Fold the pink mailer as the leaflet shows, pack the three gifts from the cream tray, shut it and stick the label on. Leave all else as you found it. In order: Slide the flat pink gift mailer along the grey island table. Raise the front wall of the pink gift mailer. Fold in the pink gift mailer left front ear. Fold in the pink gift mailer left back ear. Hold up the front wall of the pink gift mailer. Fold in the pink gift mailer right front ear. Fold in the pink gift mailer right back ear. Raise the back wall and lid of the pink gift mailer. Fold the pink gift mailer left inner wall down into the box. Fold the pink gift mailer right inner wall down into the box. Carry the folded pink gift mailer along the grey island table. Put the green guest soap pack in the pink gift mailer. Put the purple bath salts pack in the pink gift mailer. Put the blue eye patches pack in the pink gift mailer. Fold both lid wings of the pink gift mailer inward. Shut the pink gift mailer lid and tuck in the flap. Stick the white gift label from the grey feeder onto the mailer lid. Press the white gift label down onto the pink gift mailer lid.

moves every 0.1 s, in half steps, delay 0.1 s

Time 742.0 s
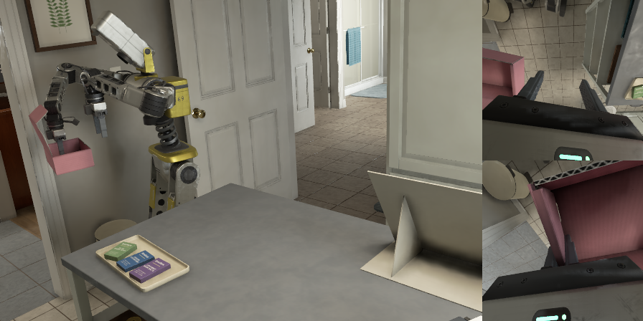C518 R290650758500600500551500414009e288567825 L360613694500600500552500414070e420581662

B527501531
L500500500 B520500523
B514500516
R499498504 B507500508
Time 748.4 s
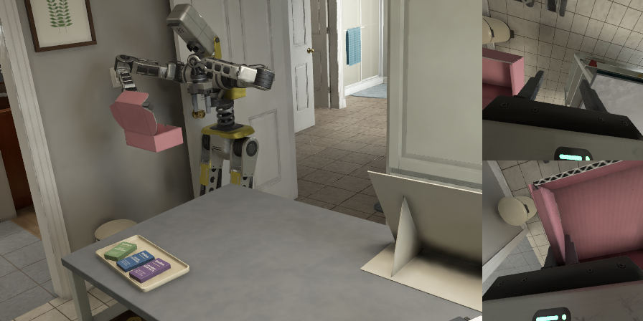C518 R368649804500600500572500431009e349567869 L452613761500600500572500431070e518581745

B500500531
R501500498 B500500537
L503500499 B500500543
B499500549
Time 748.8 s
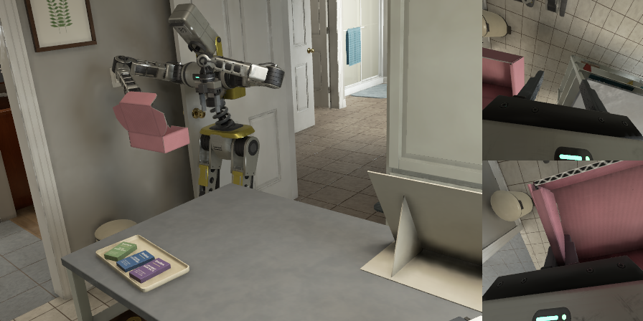C518 R375649795500600500579500438009e349567858 L462613760500600500579500439070e528581750

B499500554
B500500559
B500500564
R501500498 L500500500 B500500568
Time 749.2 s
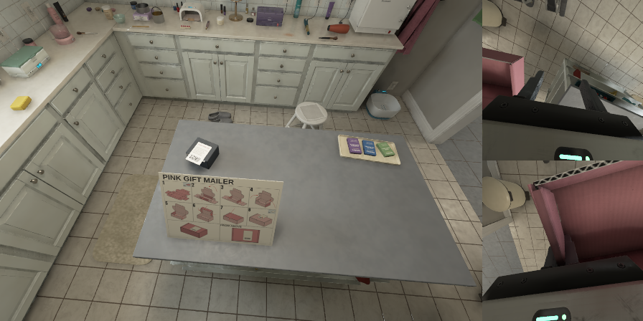C556 R832686261500600501402500481009e898604238 L748650217500600500402500481070e698617174

B500500572
B500500575
B500500578
B500500580
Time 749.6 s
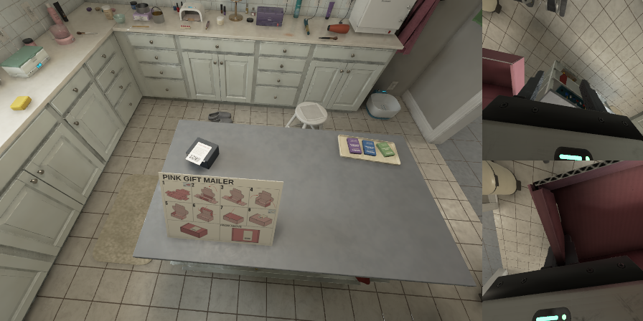C556 R807686259500600500409500460009e876604252 L735650198500600500409500459070e695617146

B500500582
B500500583
B500500584
B500500585
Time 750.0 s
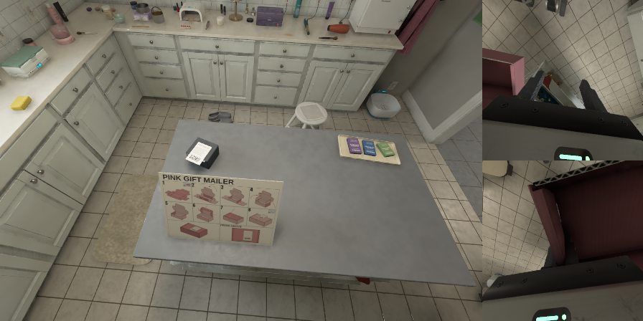C556 R779686251500600500421500438009e849604261 L725650174500600500422500438070e699617114

B500500585
B500500583
B500500582
B500500581
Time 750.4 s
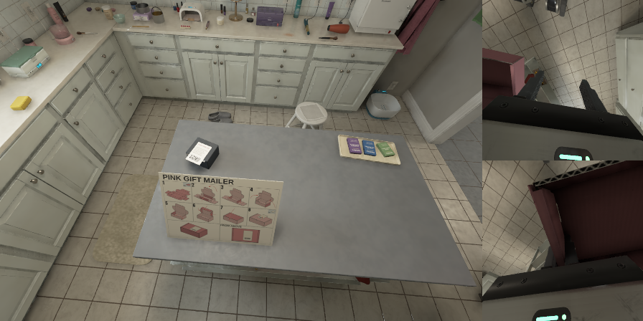C556 R755686236500600500440500420009e819604264 L722650148500600500440500420070e712617083

B500500578
B500500575
B500500572
B500500569
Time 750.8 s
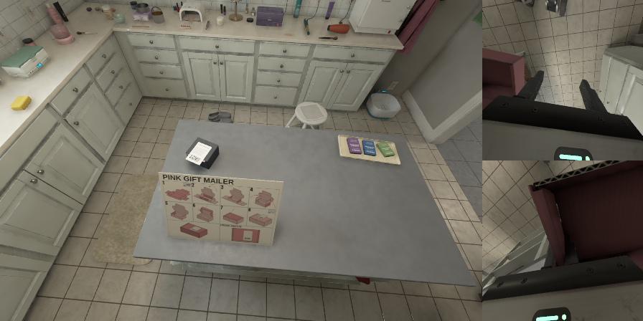C556 R736686217500600500460500408009e792604259 L725650124500600500460500408070e731617058

B500500565
B500500560
B500500555
B500500550
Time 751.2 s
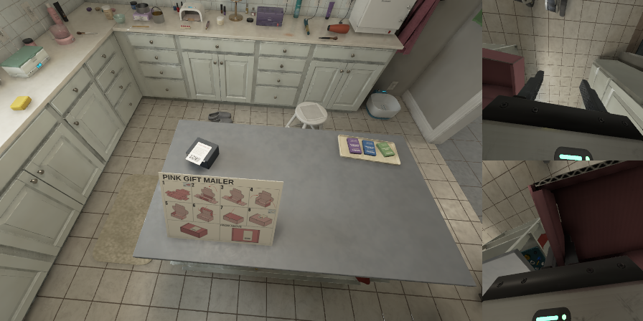C556 R724686199500600500478500402009e771604250 L731650105500600500479500402070e750617041

B500500544
B500500539
R501498502 B500500533
B500500526
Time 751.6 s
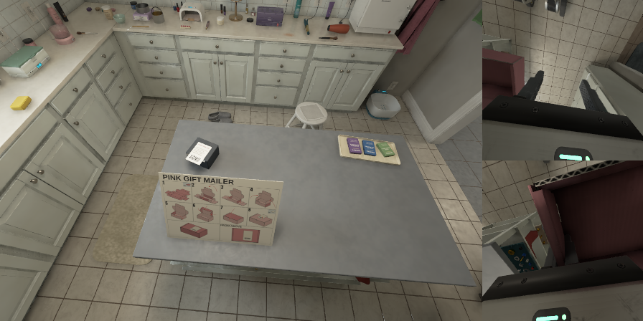C556 R719686185500600500491500400009e757604242 L737650093500600500492500400070e766617032

B500500519
L499500502 B500500513
R501500502 B500500507
hold
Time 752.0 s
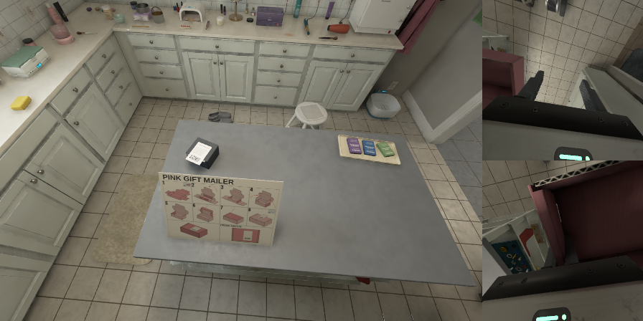C556 R717686180499600500497500400009e751604238 L740650089500600500497500400070e773617029

B503500500
B507500499
B512500499
B515500500
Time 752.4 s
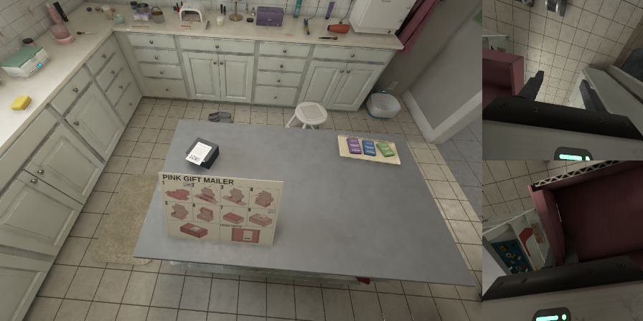C556 R715686180499600500497500400009e750604238 L739650089500600500497500400070e772617029

B518500500
B521500499
B525500499
B529500499
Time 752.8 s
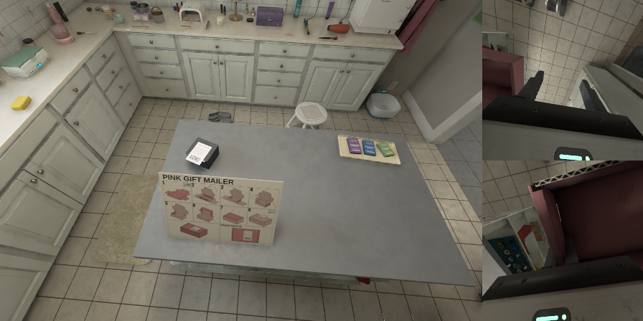C556 R707686181499600500496500400009e742604238 L730650089500600500497500400070e764617029

B532500498
B535500498
B538500498
B541500499
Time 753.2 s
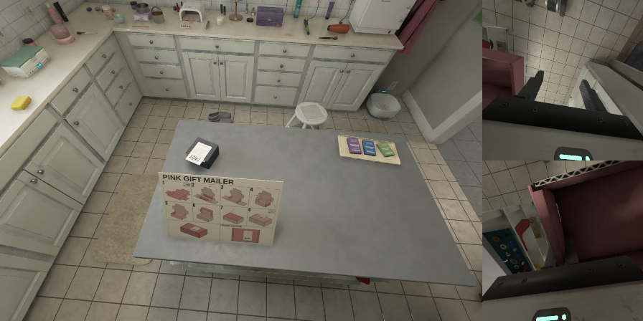C556 R692686182499600500496500400009e729604239 L715650090500600500496500400070e750617030

B544500498
B547499498
B550499498
B552500498
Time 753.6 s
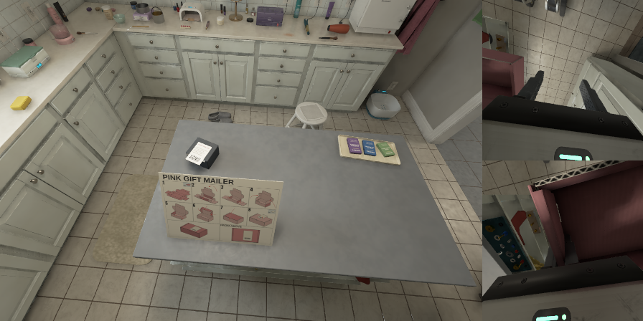C556 R673686184499600500495500400009e711604240 L695650092500600500496500400070e730617031

B555500497
B558500497
B560500497
B562500497
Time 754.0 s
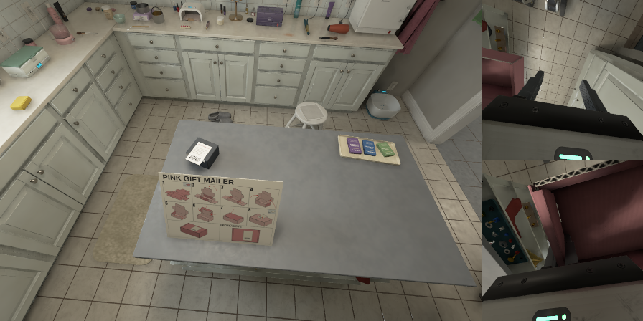C556 R649686186499600500495500400009e687604242 L670650094500600500495500400070e705617033

B564500497
B566500498
B567500497
B569500497
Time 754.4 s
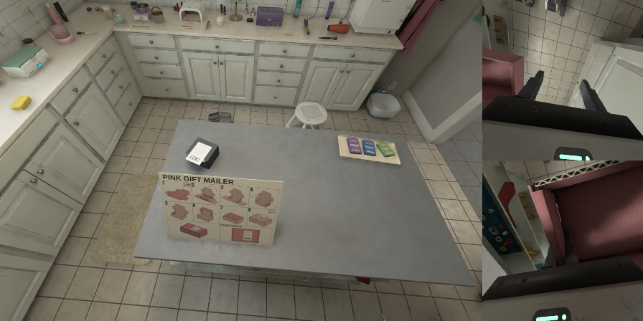C556 R621686188499600500494500400009e660604244 L642650096500600500494500400070e676617035

B571500497
B572500497
B573499497
B574499497
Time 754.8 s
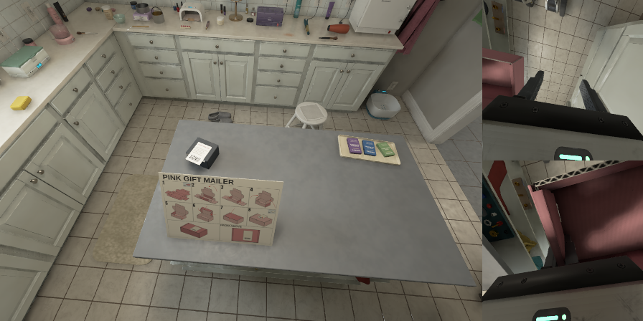C556 R590686191499600500493500400009e630604247 L610650099500600500493500400070e645617037

B575500496
B575500496
B576500497
B576500497
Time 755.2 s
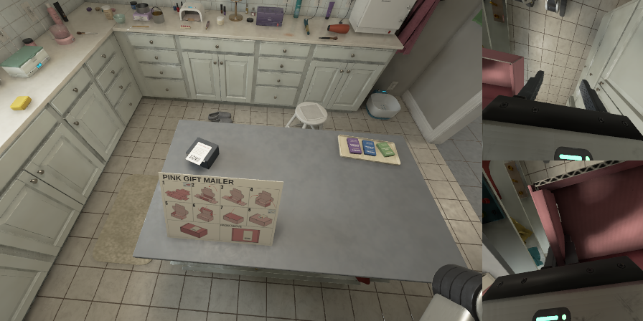C556 R558686195499600500492500400009e599604251 L577650103500600500492500400070e611617041

B576500497
B576500496
B576500496
B576499497
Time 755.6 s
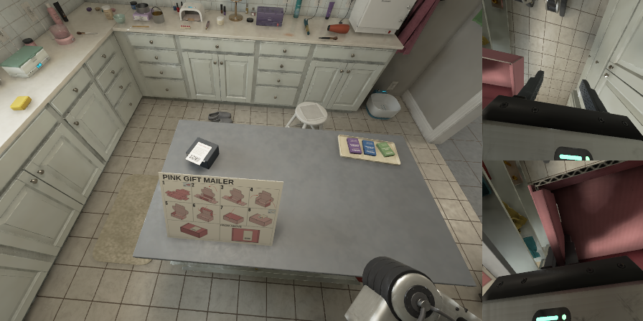C556 R525686199499600500491500400009e567604254 L543650107500600500491500400070e576617044

B575499497
B574500497
B573500497
B572500497
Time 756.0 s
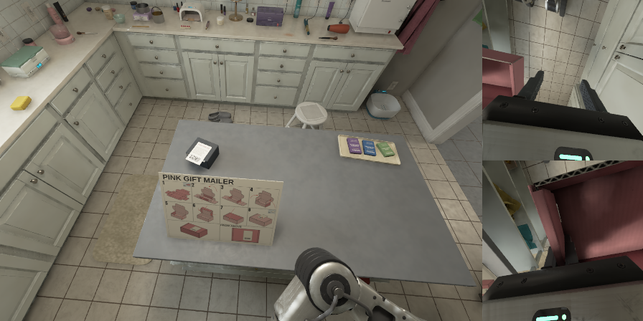C556 R493686204499600500490500401009e535604258 L510650111500600500490500401070e542617048

B571500497
R500500500 B569500497
B568500497
B566500497
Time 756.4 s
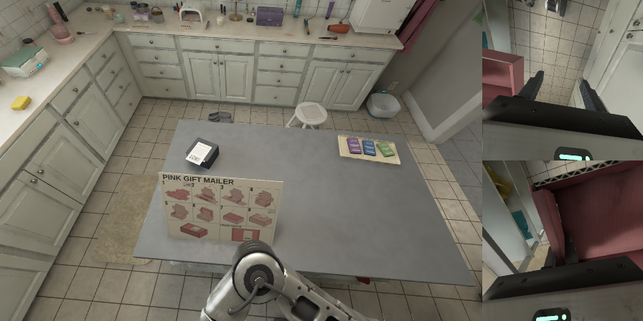C556 R462686208500600500489500401009e505604262 L479650115500600500489500401070e510617052

B564499497
B562499497
B560500497
B558500497
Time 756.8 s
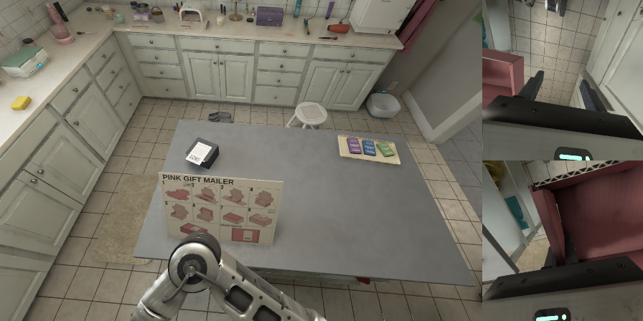C556 R435686212499600500488500401009e478604266 L451650119500600500488500401070e481617056

B556500498
B553500498
B550500498
B547500498
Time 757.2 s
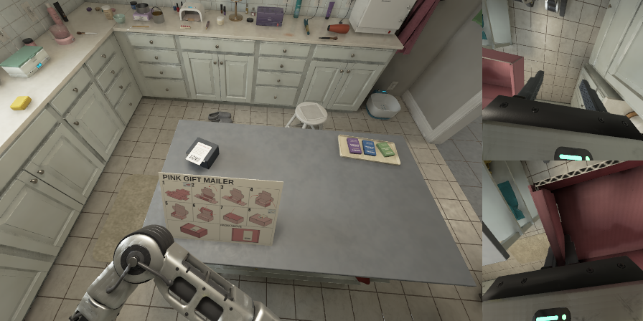C556 R412686216500600500487500401009e454604269 L426650123500600500487500401070e456617059

B544500498
B541500498
B539500498
B536500498
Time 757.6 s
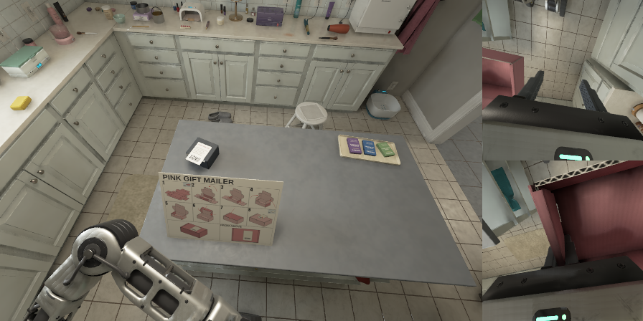C556 R393686219500600500487500401009e435604272 L407650126500600500487500401070e436617062

B532500498
B528500499
B525500499
B522500499
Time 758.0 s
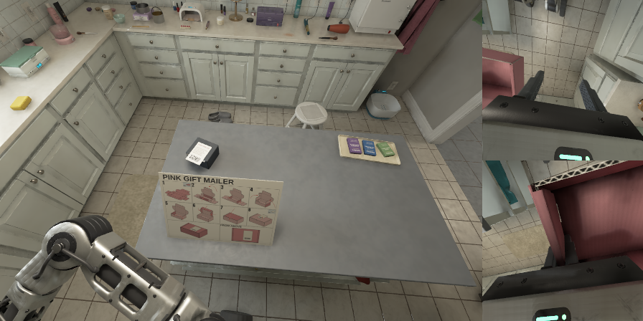C556 R380686221500600500486500401009e421604275 L394650128500600500486500401070e421617065

B518500499
B515500500
B511500500
B508500499
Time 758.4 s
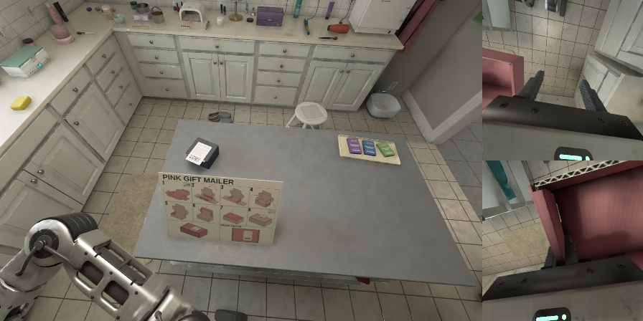C556 R372686223499600500486500401009e413604276 L386650129500600500486500401070e413617066

hold
hold
hold
hold
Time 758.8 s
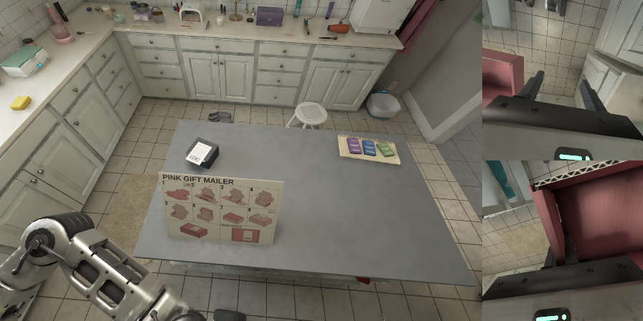C556 R371686223499600500486500401009e412604276 L385650130500600500486500401070e411617066

hold
hold
B505500500
B515500501
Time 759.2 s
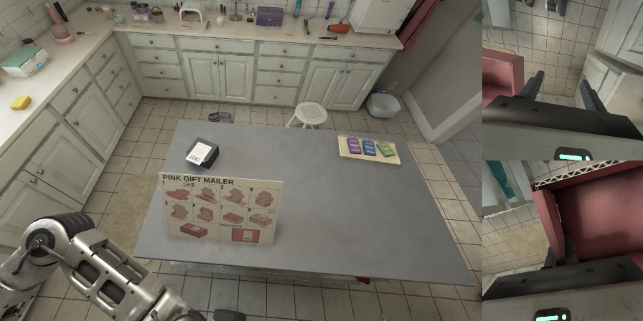C556 R371686223499600500486500401009e412604276 L385650130500600500486500401070e411617066

B526500502
B536500502
B544500503
B551500504
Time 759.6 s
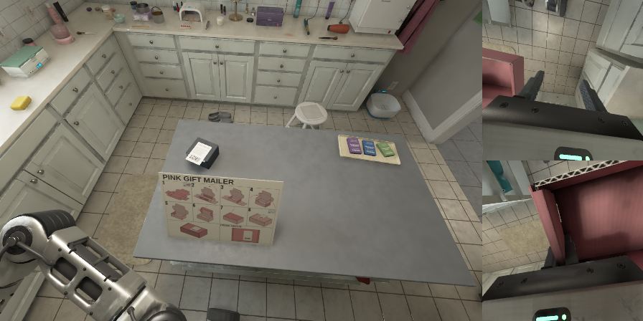C556 R359686224499600500486500401009e401604278 L373650131500600500487500401070e401617067

B558500504
B563500504
B566501504
B567501504
